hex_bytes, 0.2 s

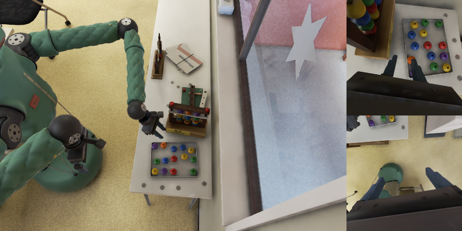R -292 836 306, 0 100 0, 10 0 -100, 110. L -29 1132 539, 55 82 -16, -28 0 -96, 38. Base. Camera 1221, 2 87 49, 100 -3 0

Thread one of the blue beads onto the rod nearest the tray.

80080080080080080000094F9229A07CD7F5830A89800800800
